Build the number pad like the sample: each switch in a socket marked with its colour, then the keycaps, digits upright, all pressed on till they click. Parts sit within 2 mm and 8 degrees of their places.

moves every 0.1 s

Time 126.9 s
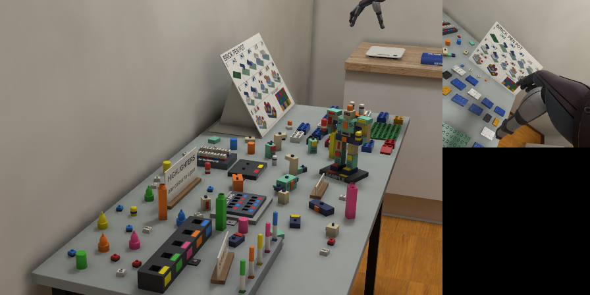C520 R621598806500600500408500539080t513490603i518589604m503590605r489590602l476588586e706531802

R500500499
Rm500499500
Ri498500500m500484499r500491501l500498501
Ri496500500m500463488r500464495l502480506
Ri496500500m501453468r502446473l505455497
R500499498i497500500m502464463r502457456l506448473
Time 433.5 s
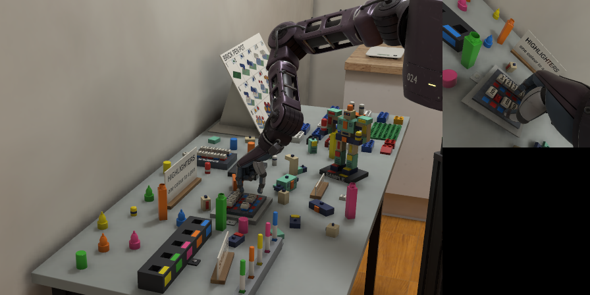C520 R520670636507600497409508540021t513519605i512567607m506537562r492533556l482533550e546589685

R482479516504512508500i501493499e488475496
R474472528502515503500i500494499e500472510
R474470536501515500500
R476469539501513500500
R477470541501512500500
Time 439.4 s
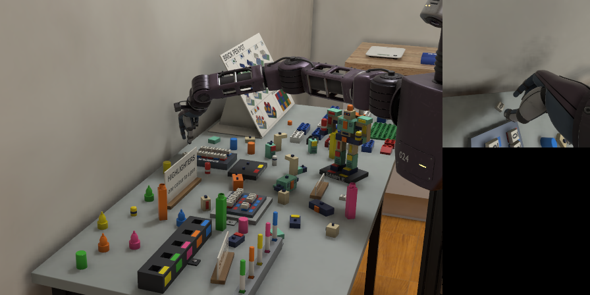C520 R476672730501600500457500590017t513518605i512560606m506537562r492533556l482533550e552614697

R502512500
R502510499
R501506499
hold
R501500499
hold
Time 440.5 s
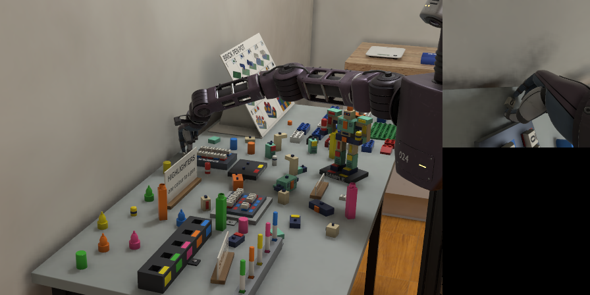C520 R476683731500600499457501590017t513518605i512560606m506537562r492533556l482533550e550618694

R501504499
hold
hold
Rt499505500i500493500
hold
Rt500505500i501492500
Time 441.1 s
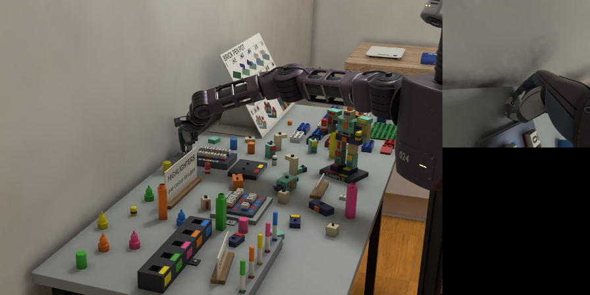C520 R475683731500600500457500590013t512522605i512558606m506537562r492533556l482533550e549618694

Rt500505500i501491499
Rt500504500i501491499
Rt500505500i501492499
Rt501503499i501495498
Rt501508497i502490496m500500499r500501499l500500499
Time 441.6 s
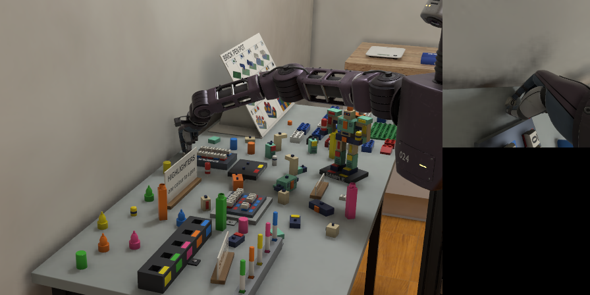C520 R476683731500600500457500590006t512526605i513552606m506537562r492533556l482533550e549618694

Rt502514495i503485494m500500497r500500497l500500498
Rt501516495i502484495l501500498
R501499498t501515495i502485495m500500497l501500498
R501496498m500500497r500500498l501500498
R502492497t502515495r500500498l500500498
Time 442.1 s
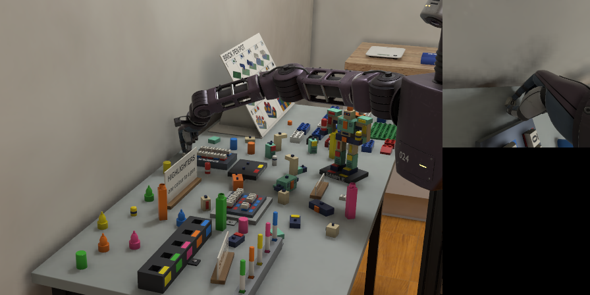C520 R476683731500600499457500590004t512526604i513550606m506537558r492533552l483533547e550618694

R504483491500498501500m500500497r500500498l500500498
R507474483500494501500r500500498l500500498
R511468473500491500500
R513467465500488500500m500500498r499500498l500501498
R515470459500485500500
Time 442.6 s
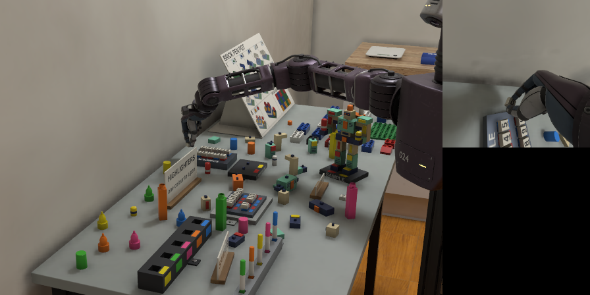C520 R479671722499600500449500586004t512527604i513550606m506537556r492533550l482533545e560613702

R516475456500483500500
R518480453499481500500m500501498r500501499l500501499
R519484452499479499500
R520485452500476499500
R521486453500473499500
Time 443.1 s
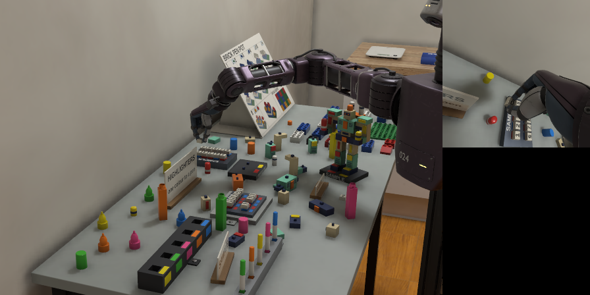C520 R489659696499600500420499560005t512527604i513550606m506538553r492534548l482535543e571611708

R522490455499470499500r500501499
R523494459499467499500
R522500468500466500500
R520505477500465500500
R518507489499464499500
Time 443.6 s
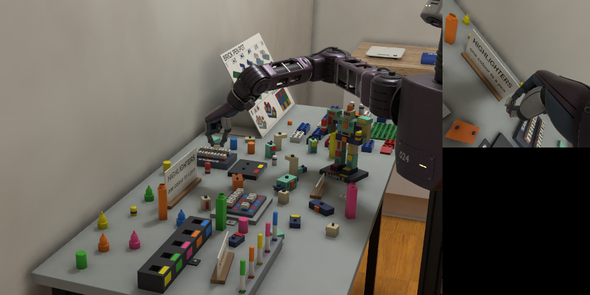C520 R500657678499600500400499506005t512527604i513550606m506538553r492535547l482535543e582611712

R516507500499464499500
R513508512500465500500
R511508521500466500500
R507507524500472500500
R504505521500479501500
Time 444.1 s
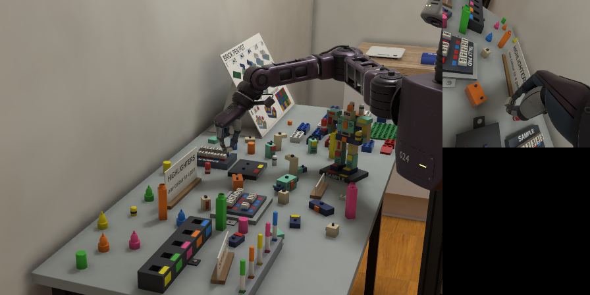C520 R506661685500600500414500448005t512527604i513550606m506538553r492535547l482535543e589610714

R503503512500489500500
R501500503500496500500
hold
hold
R500500499
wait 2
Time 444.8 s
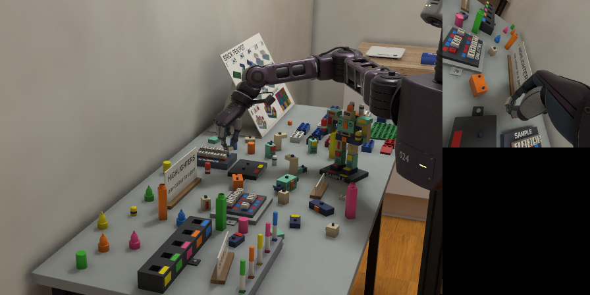C520 R507662688500600499420499440005t512527604i513550606m506538553r492535547l482535543e589611714

R500500499
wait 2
R500499499
R500494499e499495500
R500488499e499488500
R500482499e499482500
R500478499e499479500
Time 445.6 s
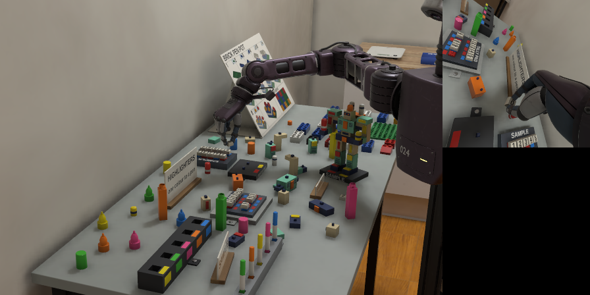C520 R507657688500600499420499440005t512527604i513550606m506538553r492535547l482535543e589606714

R500473499e500477500
R500471499e500476500
R500474499e500477500
R500478499e499478500
R500479499e499478500
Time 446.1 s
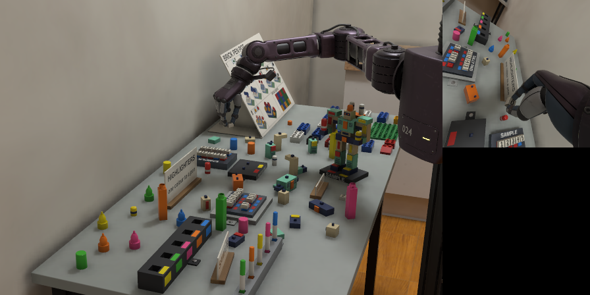C520 R507644689500600499420499440005t512527604i513550606m506538553r492535547l482535543e589594714

R500477499e500477500
R500476499e500477500
R501477498e500477500
R501477498e500477500
R500476499t503515495r500501500e499477500
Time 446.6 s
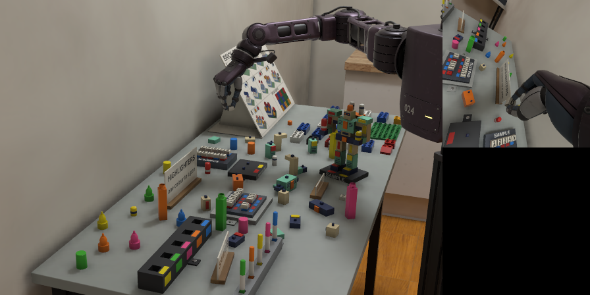C520 R507632688500600499420499440005t512527604i513550606m506538553r492535547l482535543e590582714

R500477499e499477500
R500478499e499477500
R500477499e499477500
R500478499e499477500
R500482498e499478500
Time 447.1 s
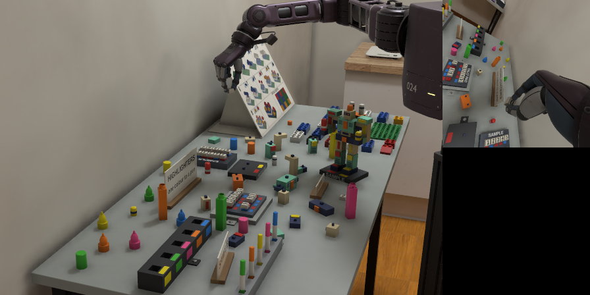C520 R507621689500600499420500440005t514527604i513550606m506538553r492536547l482535543e589570714

R500489498e499485500
R500494499e499493500
R500498499
hold
hold
hold
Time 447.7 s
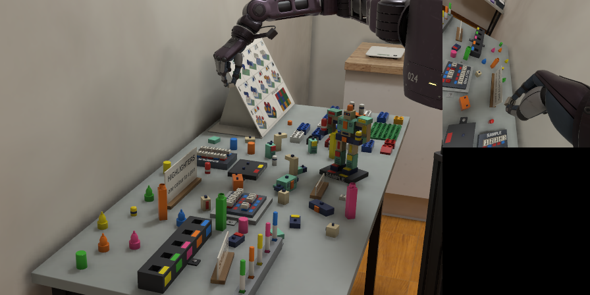C520 R507617689500600499420499440005t514527604i513550606m506538553r492536547l482535543e589566714

R502503495500490500500
R503507491501479500500
R503511488501471500500
R504514485500466499500t500514495
R505516484500463499500
